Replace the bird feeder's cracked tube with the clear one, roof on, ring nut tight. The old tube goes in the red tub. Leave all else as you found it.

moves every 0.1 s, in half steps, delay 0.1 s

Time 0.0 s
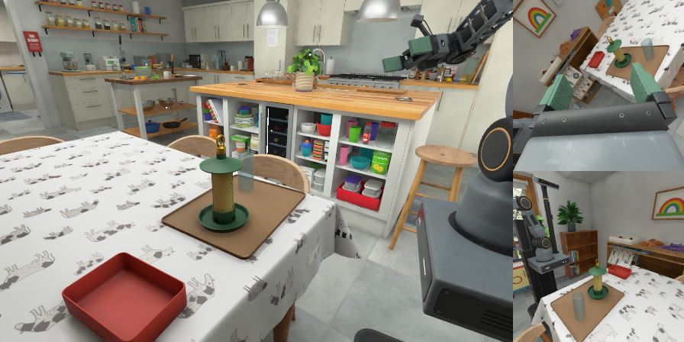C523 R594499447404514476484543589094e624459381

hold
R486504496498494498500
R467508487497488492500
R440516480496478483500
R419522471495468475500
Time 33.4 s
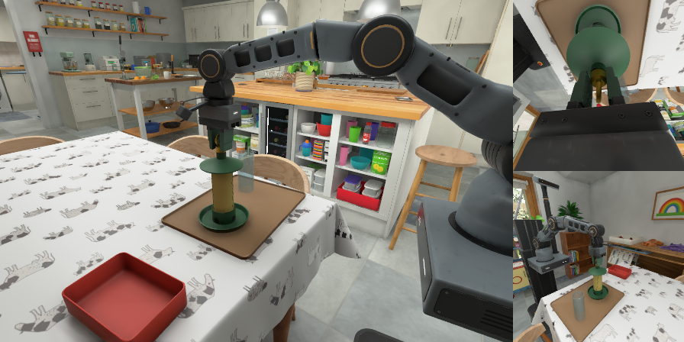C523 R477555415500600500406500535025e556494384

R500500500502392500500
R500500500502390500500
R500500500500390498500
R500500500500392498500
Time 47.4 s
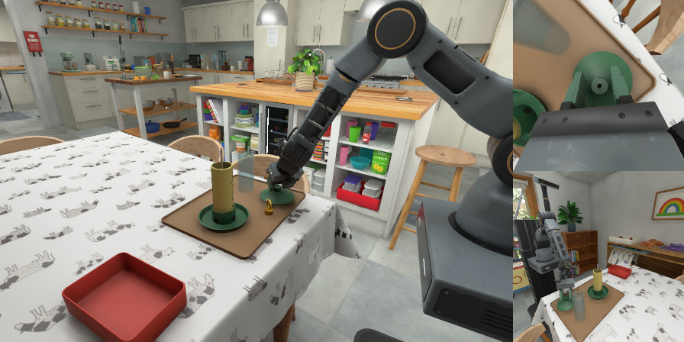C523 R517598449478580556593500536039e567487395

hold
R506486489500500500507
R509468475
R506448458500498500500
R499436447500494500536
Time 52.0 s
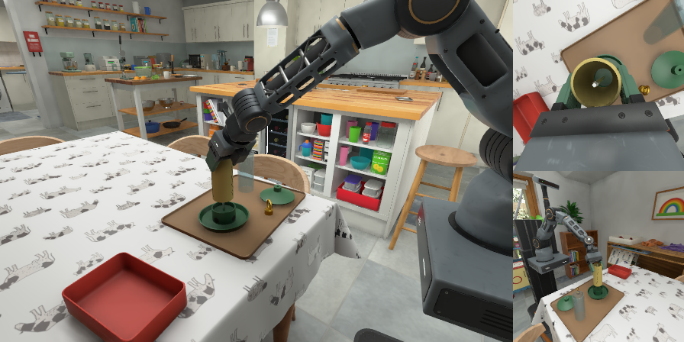C523 R477560416459578547576500565057e568476373

R500396500
R500394500
R500396500
R502400498
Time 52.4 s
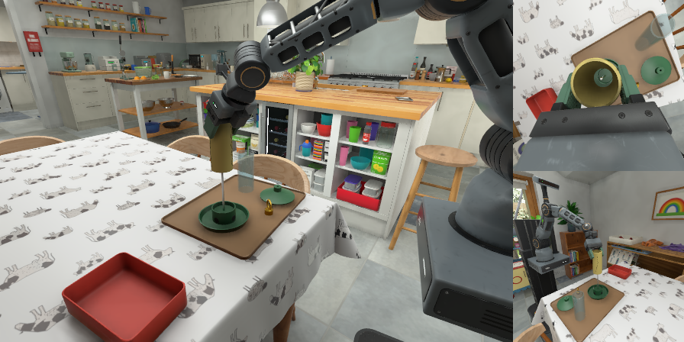C523 R477537416459578547576500565057e575470371

R499414496
R494434487500498500500
R479468461500494500500
R466498435500492500500
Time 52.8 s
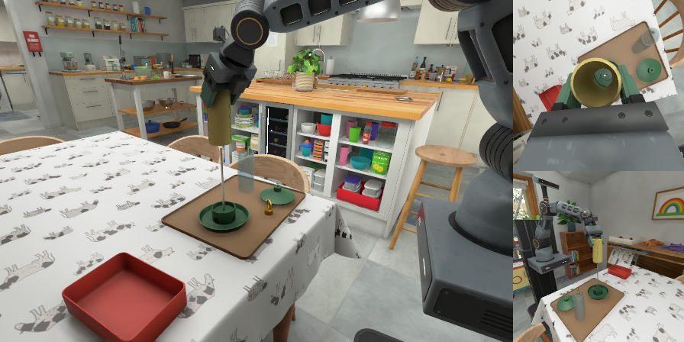C523 R475523412458579546574500567057e578469370

R458520420500488500500
R455530413500486500500
R456536411500484502500
R456540411500482502500
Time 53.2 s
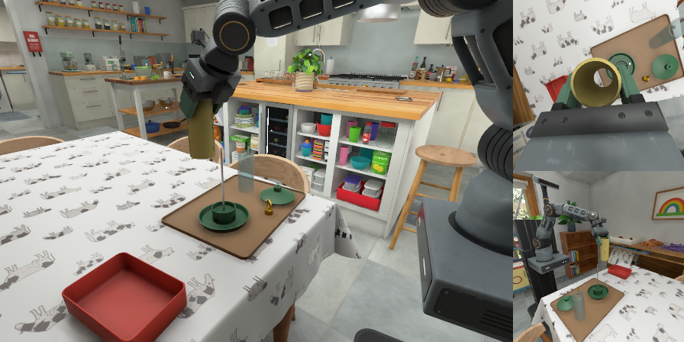C523 R466529393454578542567500574057e572472364

R455542413500482500500
R455542413500482500500
R457546413500480500500
R457548413500480500500
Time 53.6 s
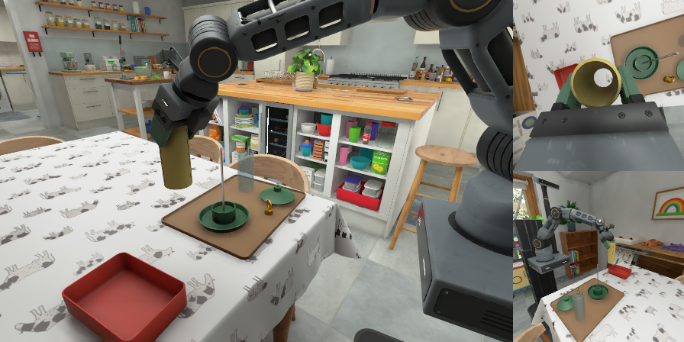C523 R456539374449578535556500583057e564478358

R457548415500482502500
R457550415500482502500
R459552418500484500500
R458552420500484500500
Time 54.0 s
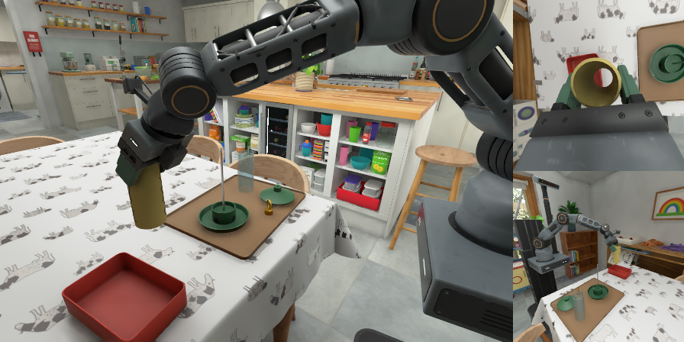C523 R447550355445578528545500589057e556488352

R462554424500486502500
R468554435500490502500
R479546459500494500500
R490536483500496500500
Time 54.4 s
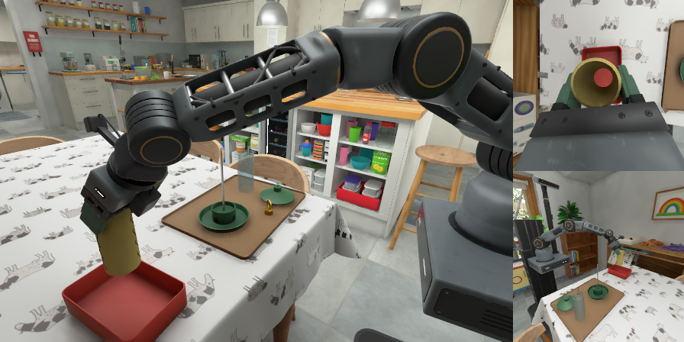C523 R440562342443578524538499593057e550500346

R498520498
hold
hold
hold
hold
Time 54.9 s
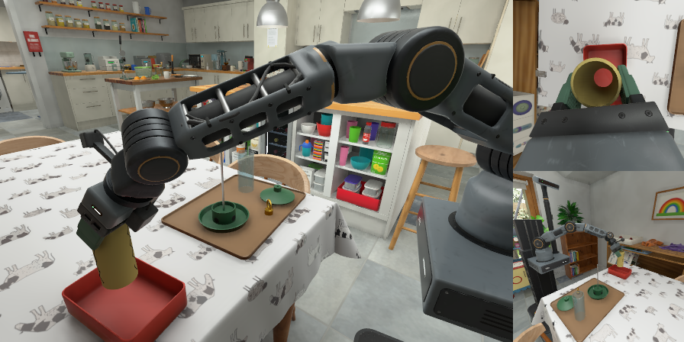C523 R440564341442578523537500593057e549502346

hold
R500520500
R500540500
R500558500
R500560500498500500500
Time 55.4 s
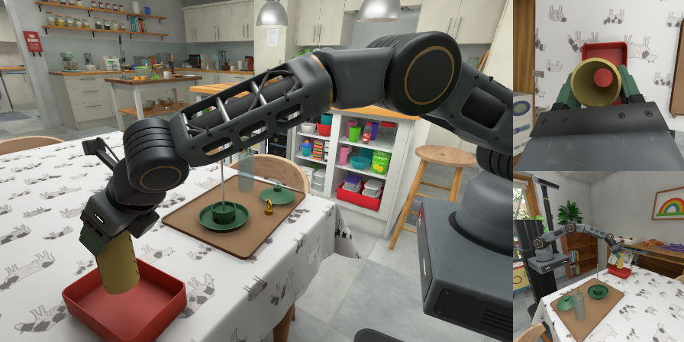C523 R440570341442578524537500593057e548505345

R500556500
R500544500
R500530500
R500520500
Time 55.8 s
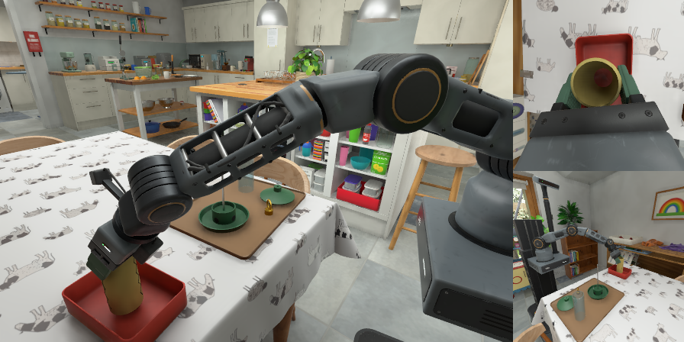C523 R440582341442579523537500593057e546510345

R500510500
hold
hold
hold
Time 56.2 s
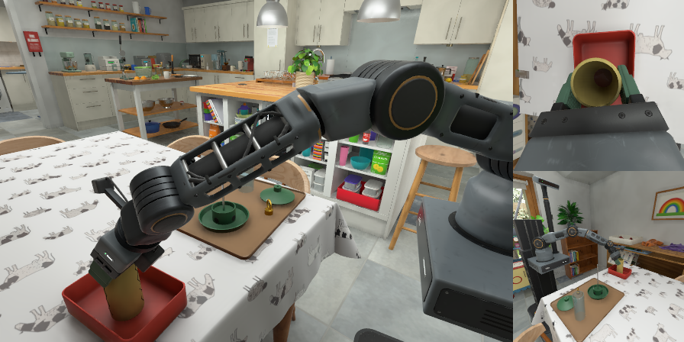C523 R440583341442578523537500593057e546511345

R500504500
R500506500
R500500500
hold
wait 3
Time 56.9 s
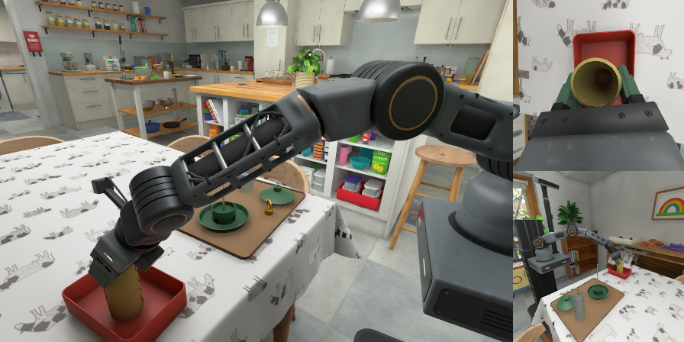C523 R440583341442578523537500593057e546511345

hold
R500500500500500500514
hold
hold
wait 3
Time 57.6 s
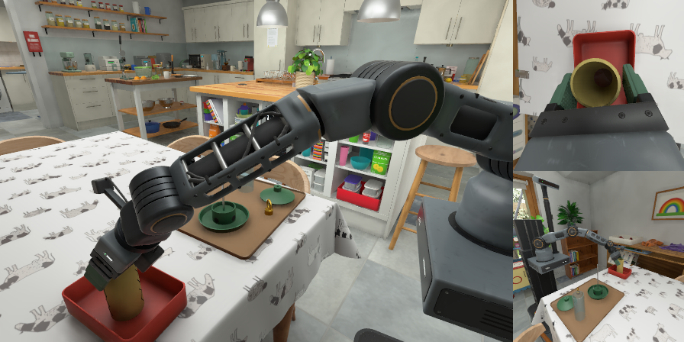C523 R440583341442578523537500593071e546511345

R513486496500500500511
R523468491
R536450487
R544440486
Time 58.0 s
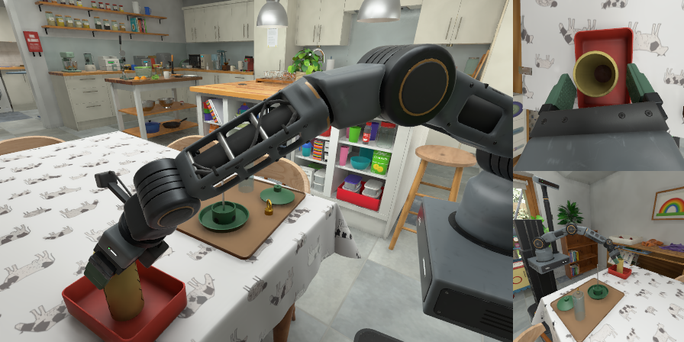C523 R444577339442578523537500593082e549502345

R555432495500504500500
R565428511500510500500
R568434537500514500500
R567442558500514498500
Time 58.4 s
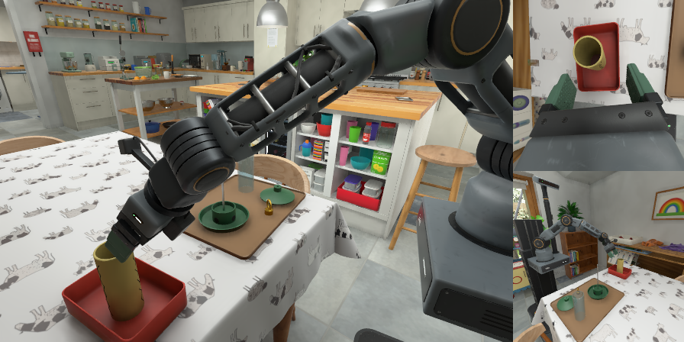C523 R457563342443578526543500590082e560485346

R563452573500516498500
R559460583500518500500
R557466588500518500500
R554472592500520498500
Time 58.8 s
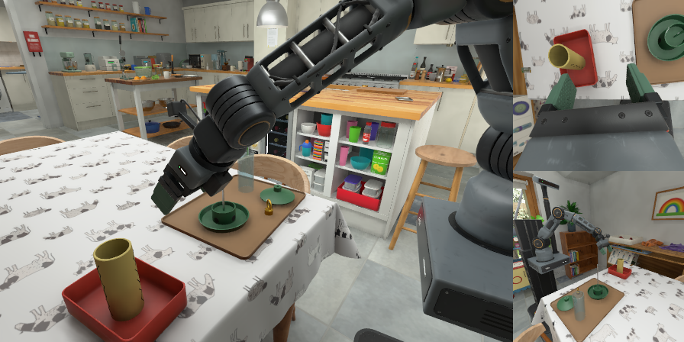C523 R470553359447578533553501585082e571473353

R552476596500520498500
R549482598500520500500
R547486599500522500500
R545488601502522498500
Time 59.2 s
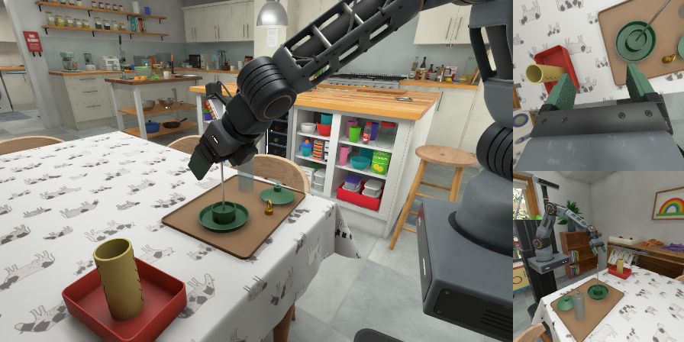C523 R481549380452578540565501576082e579467360

R541492600502522498500
R539496602500520500500
R537500602500520500500
R536504604502520500500
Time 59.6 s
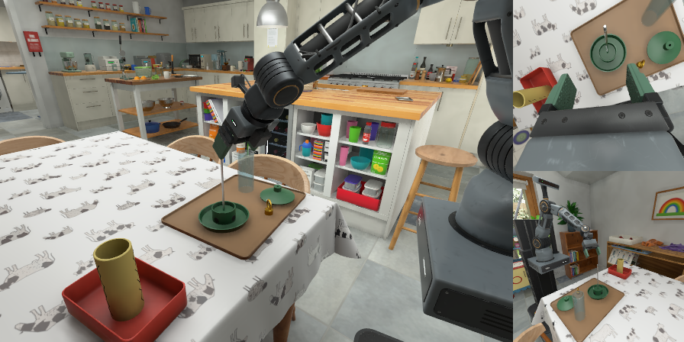C523 R490548402459578547576501565082e583465366

R532510603502520500500
R528516603500520500500
R522520602500520500500
R519528599500518500500
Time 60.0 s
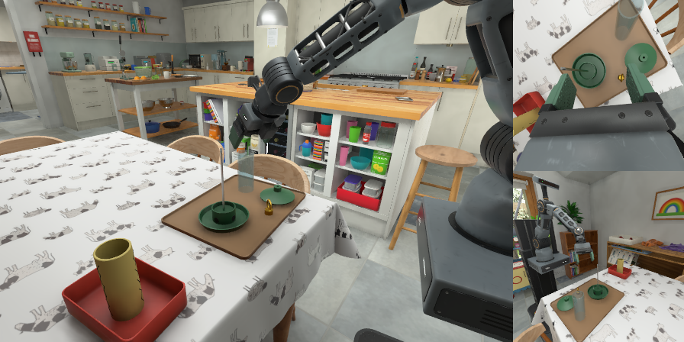C523 R496551424467578553585501553082e581467373

R513536599502516500500
R507544594502514500500
R499552585500514500500
R492556572500512500500
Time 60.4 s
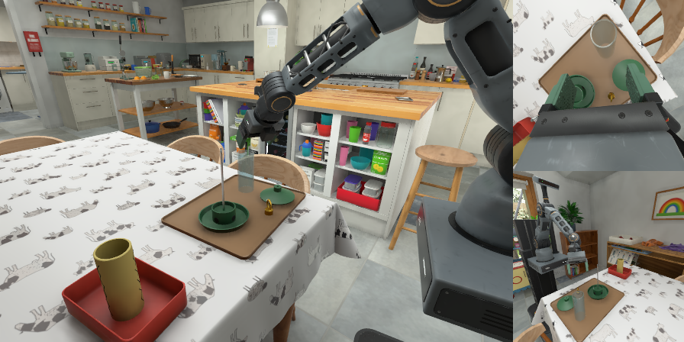C523 R498561445473578556590501543082e575474383

R489548549
R490534529502502500500
R492516513
hold
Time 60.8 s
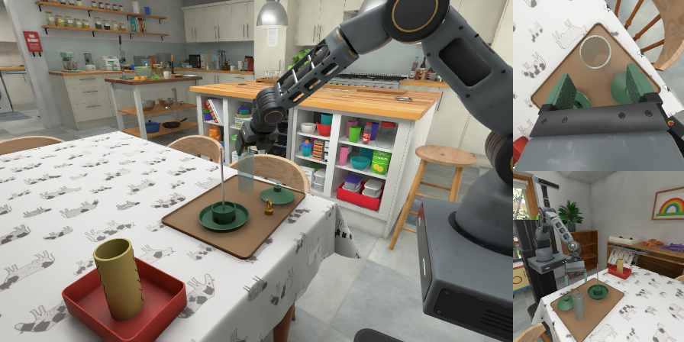C523 R496569452475578557592500540082e570481388

R500500500
hold
R498502502
R493516509
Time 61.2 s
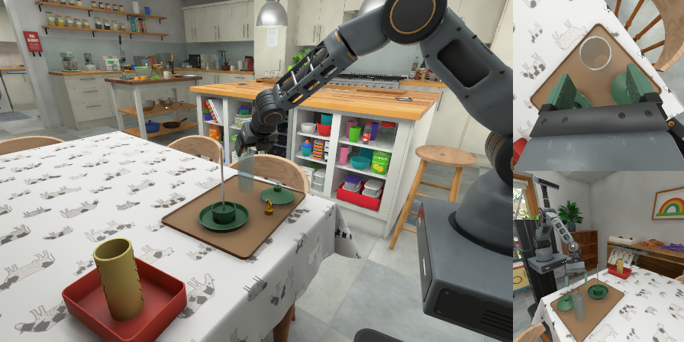C523 R496569453475578558592500540082e569481389

R489534519
R484546528500502500500
R484546532
R486540528
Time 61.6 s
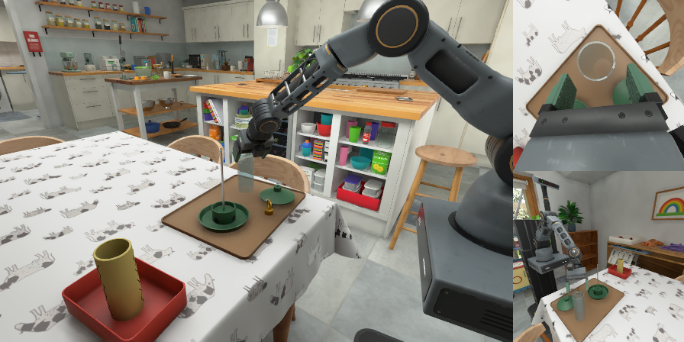C523 R493577458475578558592500539082e565488393

R491530523500500500460
R491524519500500500460
R492520515500500500460
R497512510
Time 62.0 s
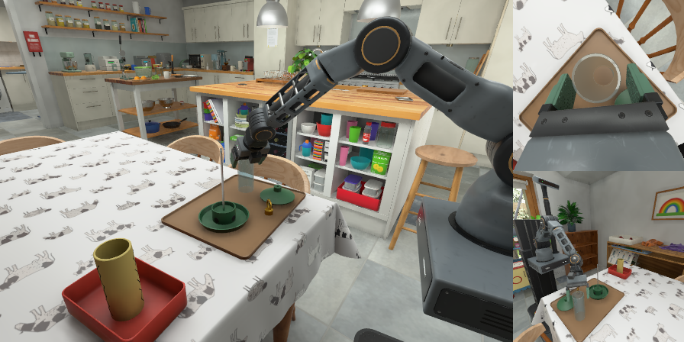C523 R491583462476578558592500539082e562495396

R499504504
R500500500500498500460
R500500500500500500460
R500500500500500500490
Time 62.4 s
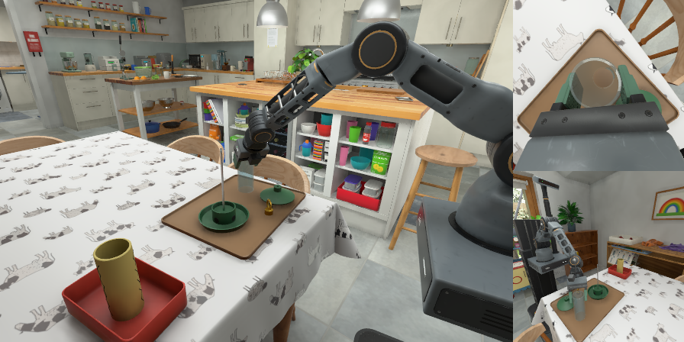C523 R491584463475578558592500539058e562495396

R500500500500500500490
R500500500500500500490
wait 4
R500480500
R500458498
R499434494500496500500
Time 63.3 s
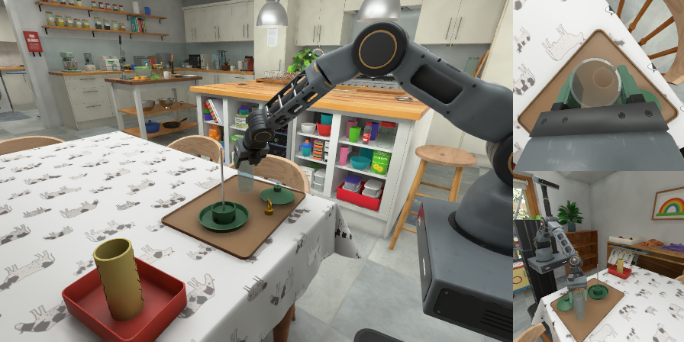C523 R491581463475578558592500539057e563493396

R497420490500494500500
R494408483500492500500
R492404473500490500500
R489402460500488500500
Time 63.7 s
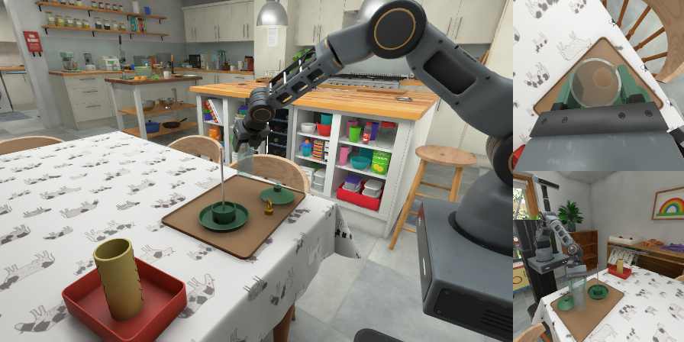C523 R490563460472578556590500544057e569483391

R486406452500486500500
R485412446500486500500
R482418439500488500500
R479424431500488500500
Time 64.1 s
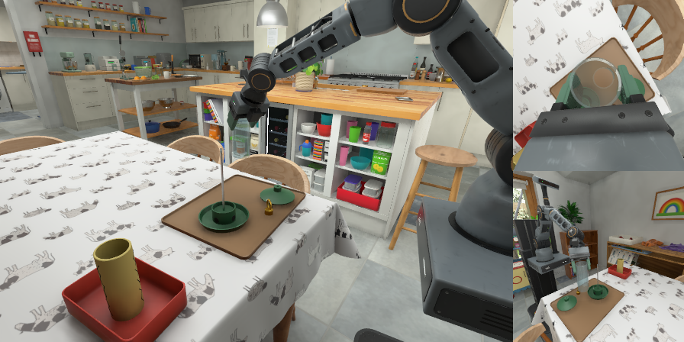C523 R487543449467578553585500553057e575474383

R476430424500488500500
R477438420500488500500
R475446416500488500500
R475458414500488500500
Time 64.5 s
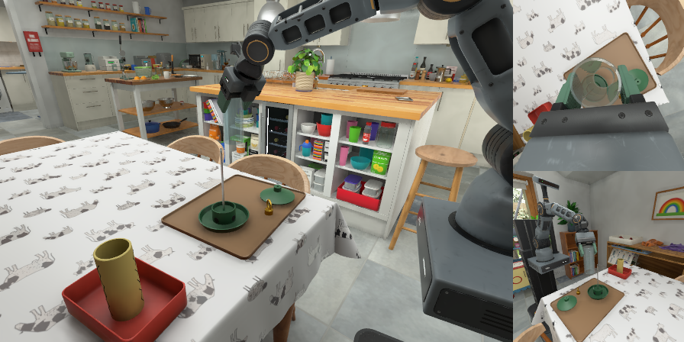C523 R482529432462578550580500560057e578469375

R477472418498490500500
R482496441498494500500
R488512466
R494514485500498500500
